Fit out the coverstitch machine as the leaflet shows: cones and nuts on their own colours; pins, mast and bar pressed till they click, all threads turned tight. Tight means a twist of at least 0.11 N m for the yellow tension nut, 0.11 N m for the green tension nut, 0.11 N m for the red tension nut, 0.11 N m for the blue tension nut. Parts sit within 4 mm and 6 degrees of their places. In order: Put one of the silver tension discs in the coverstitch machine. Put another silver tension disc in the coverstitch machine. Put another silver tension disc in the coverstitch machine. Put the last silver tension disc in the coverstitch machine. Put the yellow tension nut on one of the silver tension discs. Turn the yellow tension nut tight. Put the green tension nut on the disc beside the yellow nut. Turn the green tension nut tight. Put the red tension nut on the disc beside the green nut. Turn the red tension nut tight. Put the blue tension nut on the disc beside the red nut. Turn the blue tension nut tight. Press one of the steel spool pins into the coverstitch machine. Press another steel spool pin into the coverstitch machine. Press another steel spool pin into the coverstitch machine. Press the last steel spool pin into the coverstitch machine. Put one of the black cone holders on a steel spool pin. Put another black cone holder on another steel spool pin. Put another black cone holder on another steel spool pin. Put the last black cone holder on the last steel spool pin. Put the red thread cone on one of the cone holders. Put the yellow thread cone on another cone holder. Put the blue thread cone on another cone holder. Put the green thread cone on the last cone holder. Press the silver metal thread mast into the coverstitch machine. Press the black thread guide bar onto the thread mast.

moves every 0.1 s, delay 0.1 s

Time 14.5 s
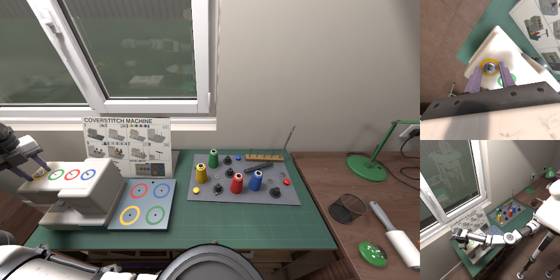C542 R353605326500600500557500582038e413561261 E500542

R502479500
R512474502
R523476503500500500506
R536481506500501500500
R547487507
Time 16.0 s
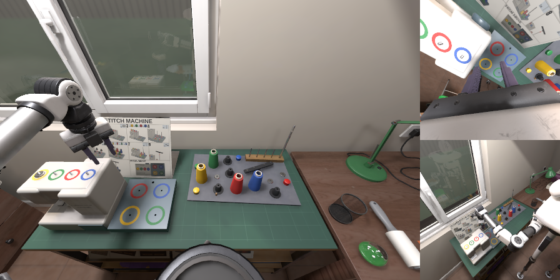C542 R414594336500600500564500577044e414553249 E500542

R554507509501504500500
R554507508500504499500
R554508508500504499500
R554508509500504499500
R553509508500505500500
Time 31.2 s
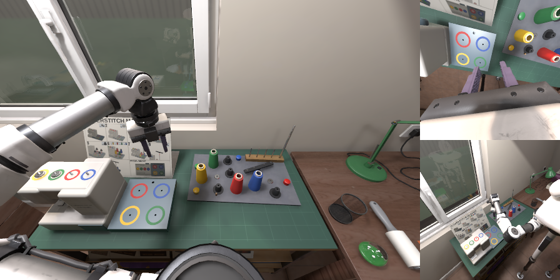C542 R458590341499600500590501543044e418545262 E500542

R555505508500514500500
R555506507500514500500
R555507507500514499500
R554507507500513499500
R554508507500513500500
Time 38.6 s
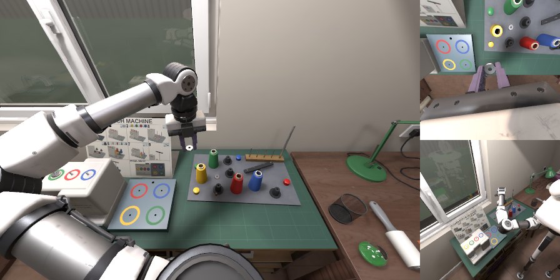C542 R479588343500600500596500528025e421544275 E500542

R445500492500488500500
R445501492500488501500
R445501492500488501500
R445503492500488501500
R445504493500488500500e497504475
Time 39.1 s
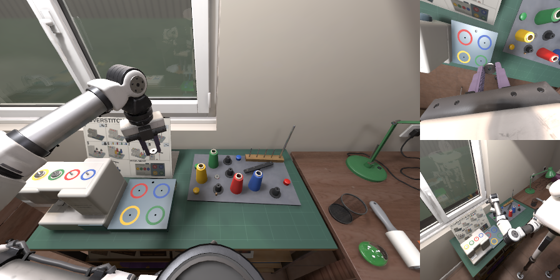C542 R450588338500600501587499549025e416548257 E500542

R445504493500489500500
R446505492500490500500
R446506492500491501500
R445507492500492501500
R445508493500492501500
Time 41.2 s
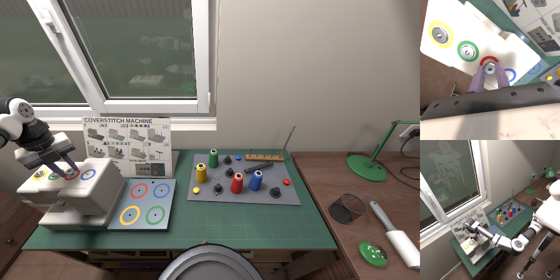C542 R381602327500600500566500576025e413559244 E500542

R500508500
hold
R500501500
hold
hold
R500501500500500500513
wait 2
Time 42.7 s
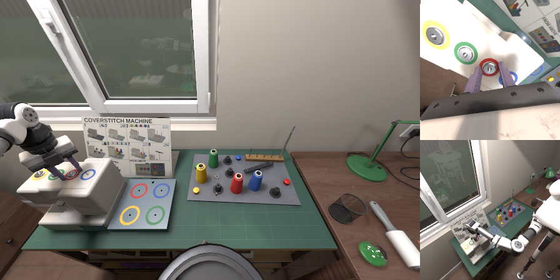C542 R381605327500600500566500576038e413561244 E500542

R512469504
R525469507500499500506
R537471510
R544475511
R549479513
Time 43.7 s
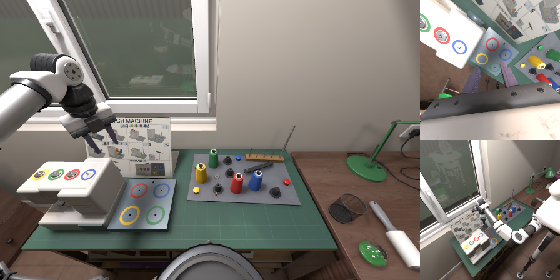C542 R420581338500600500564500577044e416547251 E500542

R554495514500498500500
R553498514
R553500515500499499500
R554503515500499499500
R553506514
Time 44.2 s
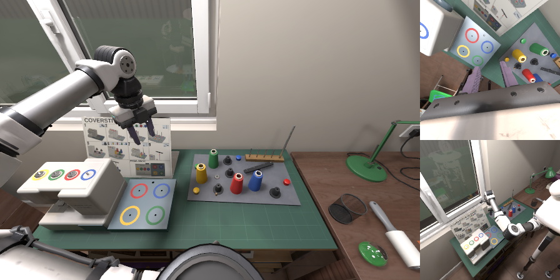C542 R448580346500600500562500578044e419541262 E500542

R552510514500499500500
R552514514500498500500e513493531
R551517513e511505535
R549521513500499499500e509516538
R547526513500499499500e511517538
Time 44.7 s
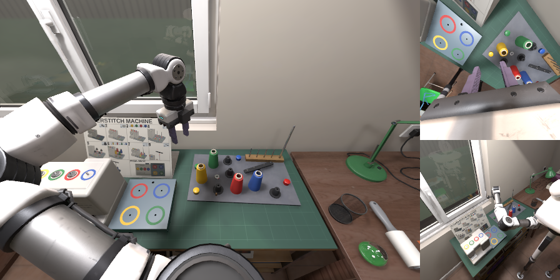C542 R476586354499600500560500580044e425539279 E500542

R544531512e514511534
R541535511501499500500
R537539510
R533543509500499500500
R528547507500499500500
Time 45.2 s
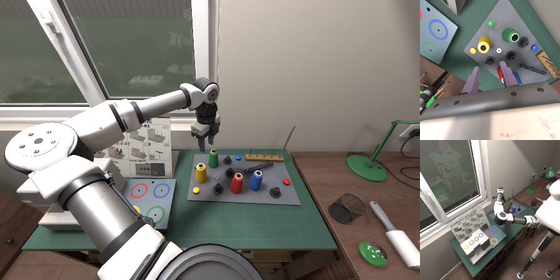C542 R498605361500600500559500581044e432546298 E500542

R523550506
R518552505501499499500
R514552504
R509551503500499500500
R506547502
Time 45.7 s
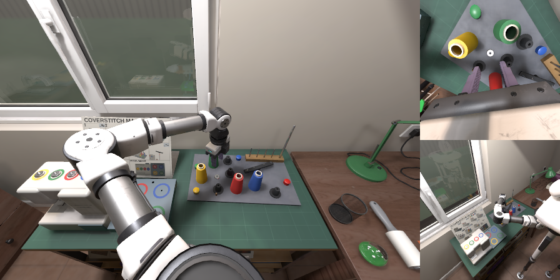C542 R508632364500600500557500582044e437558309 E500542

R503537501
R501526500
R500513500
hold
hold
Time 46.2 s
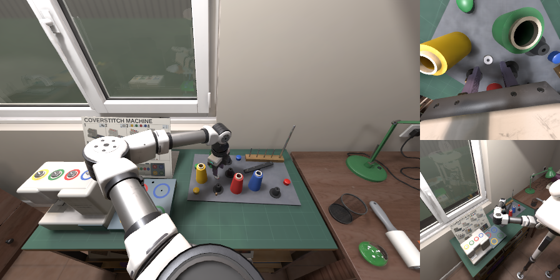C542 R509647364500600500557500582044e439566313 E500542

hold
hold
R500509498
R500519495
R500524496
R500522498
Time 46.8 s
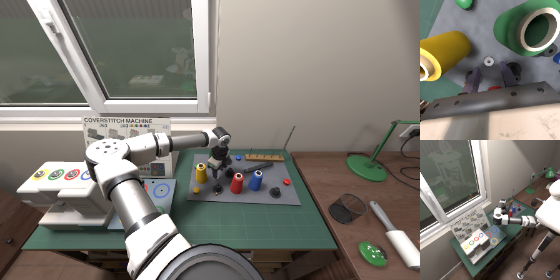C542 R509652363500600500557500582044e439568313 E500542

R500517500
R500511500
R500505500
hold
R500500500
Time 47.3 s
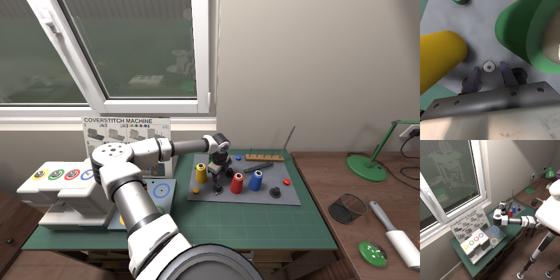C542 R509658363500600500557500582044e439572314 E500542

R500500500500500500495
hold
hold
R500500500500500500495
hold
R500500500500500500495
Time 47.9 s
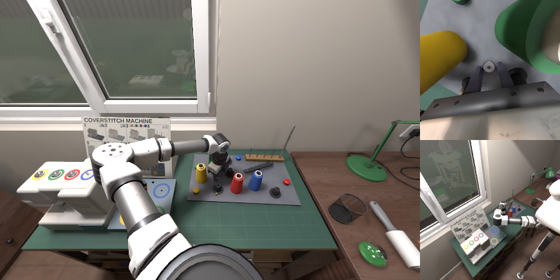C542 R509658363500600500557500582034e439572314 E500542

hold
R500500500500500500495
hold
R500500500500500500495
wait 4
R500489500
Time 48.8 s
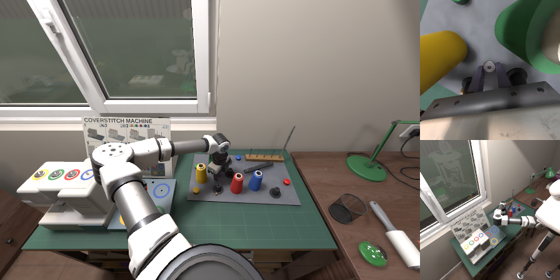C542 R509658363500600500557500582026e439572314 E500542

R499476500
R497462499
R496454498
R492450497500501500500
R486449496500502500500
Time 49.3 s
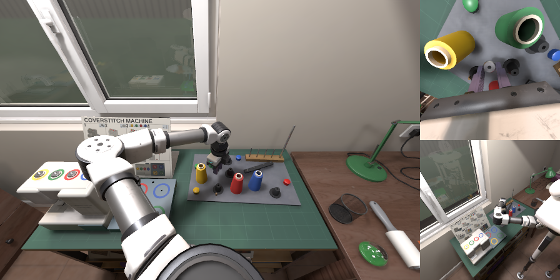C542 R508641362500600500557500582026e438564311 E500542

R480451494
R475454492499502500500
R469459491499502500500
R464463490500502500500
R459468488500503500500
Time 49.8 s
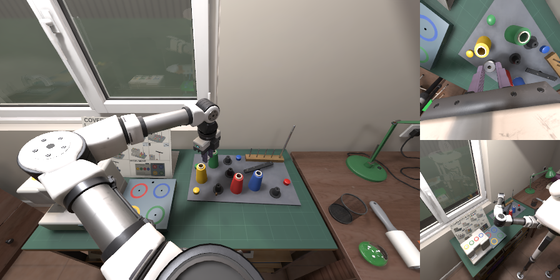C542 R495617358500600500560500580026e431551299 E500542

R456472487
R454477486499502500500
R453480486499503500500
R451482486500503500500
R451484486500503500500
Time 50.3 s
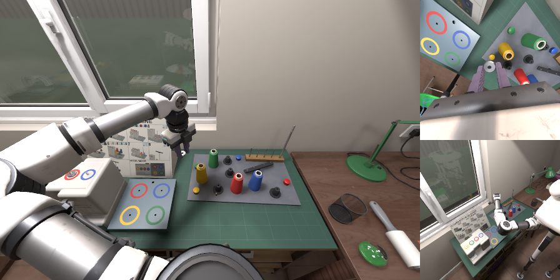C542 R471603350501600500564499577026e421547278 E500542

R450487485500503500500
R450488485500503501500
R450490485500503501500
R450491485
R449492485500502500500
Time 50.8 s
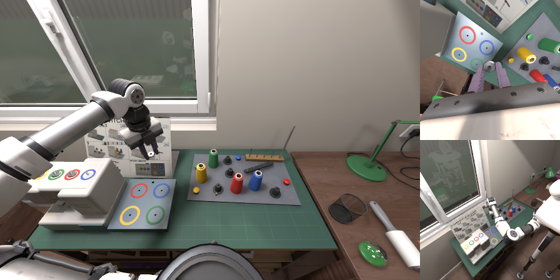C542 R445596342500600501568499573026e416549259 E500542

R449493485500503500500
R449495485
R449497485500502501500
R448498485500502501500
R449500485500502500500
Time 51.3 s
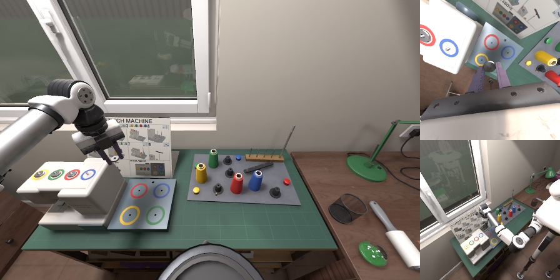C542 R418593333500600501571499570026e414552246 E500542

R452504486
R458508488
R470511491500501501500
R482512495
R492509498
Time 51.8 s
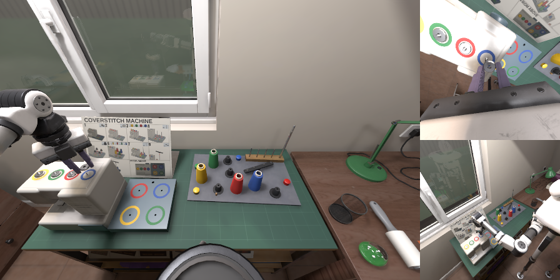C542 R397597326501600501573499569026e414556240 E500542

hold
hold
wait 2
R500505500
R500510500
R500513500
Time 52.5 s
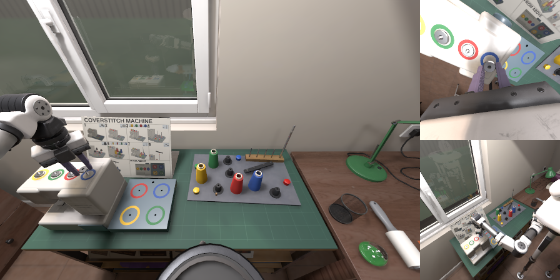C542 R396599326500600501573500569026e413558240 E500542

R500512500
R500510500
R500507500
R500504500
hold
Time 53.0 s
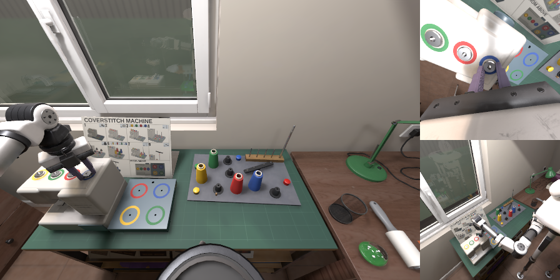C542 R396605326500600500573500569026e413561239 E500542

hold
R500501500500500500512
hold
hold
hold
hold
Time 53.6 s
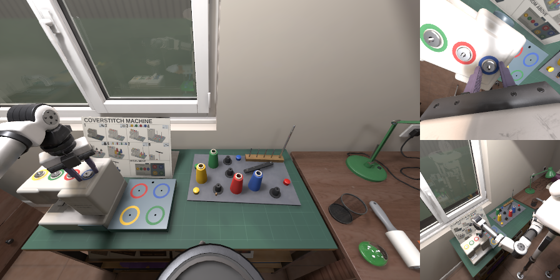C542 R396605326500600501573500568038e413561239 E500542

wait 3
R500490499500497500500
R501479499499494500500
R506474501499489500500
R513477503500485500508
R523486504500482500500
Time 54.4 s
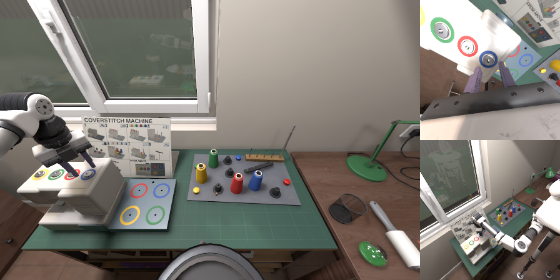C542 R397597326500600500564500577038e414557240 E500542

R532496505500481500500
R540506506500482500500
R544514507500482500500e501495503
R544519508500482499500
R543521508500482499500
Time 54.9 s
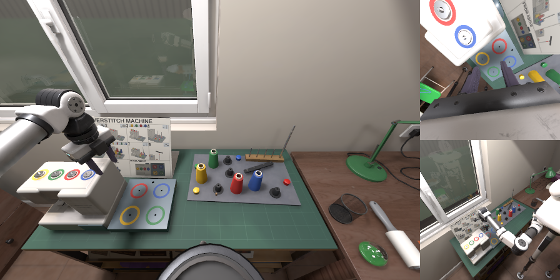C542 R416598330499600500535500594046e415552241 E500542

R542523507500481499500
R542524506500481500500
R541525507500482500500
R540526507500482500500
R540527507500481499500
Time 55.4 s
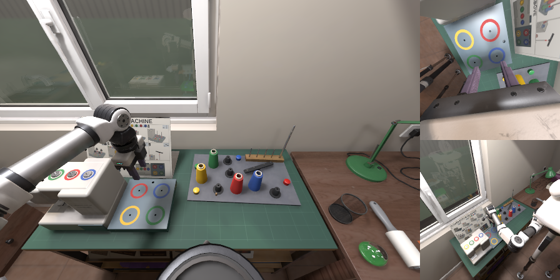C542 R439611334499600500502500600046e414552247 E500542

R540527506500481499500
R540527506500482500500
R539528506500482500500
R538528507500482500500
R538529507500481500500
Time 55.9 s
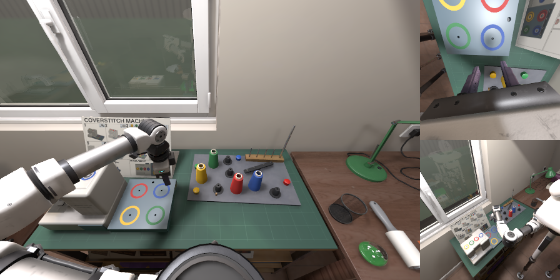C542 R459626338500600499468500595046e415554260 E500542

R538530506500481500500
R537530506501482500500
R533528505501482500500
R529525504500481499500
R522520504500481499500
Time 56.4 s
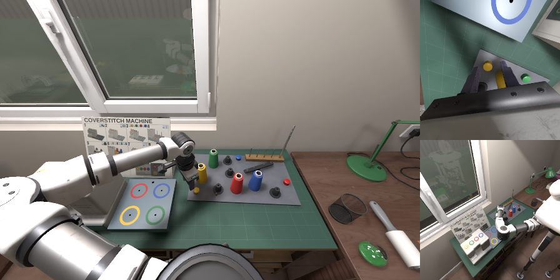C542 R478641341500600500439500579046e418559278 E500542

R514515503500483500500
R507508501500490500500
R503502500501496500500
hold
R500500500
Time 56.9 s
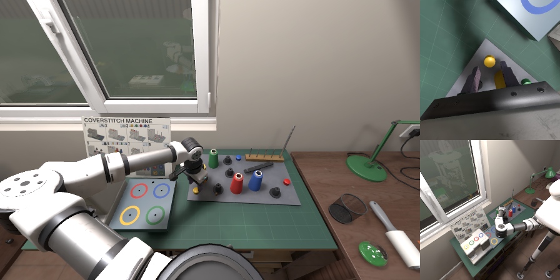C542 R484647342500600500424500565046e420563285 E500542

R500502500
R500512500
R501521500
R501521500
R500515500
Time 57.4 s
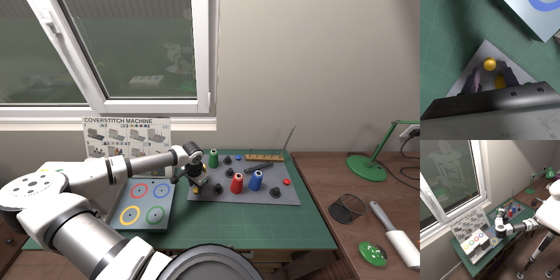C542 R484652342500600500424500565046e420566285 E500542

R499511500
R499508500
R500505500
Re500505500
hold
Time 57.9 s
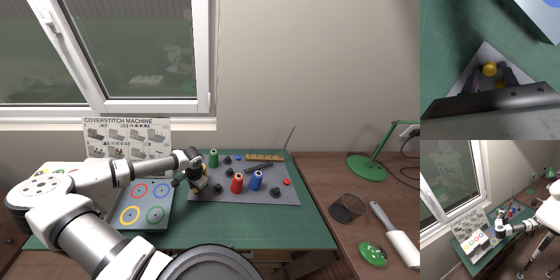C542 R484657342500600500424500565046e420569286 E500542

R500499500500500500495
hold
R500500500
R500500500500500500495
hold
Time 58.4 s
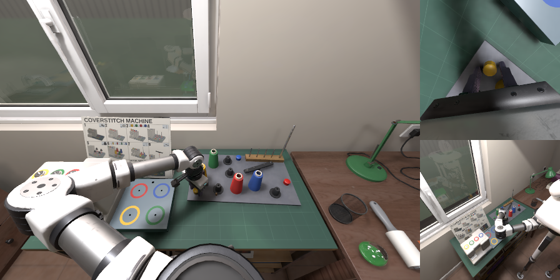C542 R484657342500600500424500565036e420570286 E500542

R500500500500500500495
hold
R500500500500500500495
hold
R500500500500500500495
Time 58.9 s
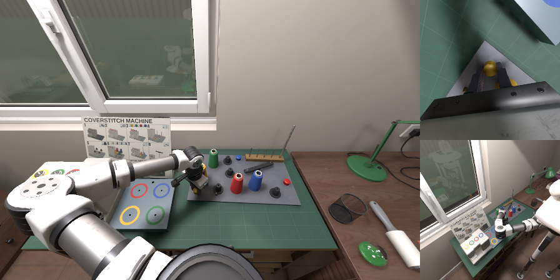C542 R484657342500600500424500565028e420569286 E500542

hold
R500500500500500500495
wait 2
R499488500500496500500
R497474500500490500500
R491462499500485500500
R484456498499483500500
R475454497499482500500
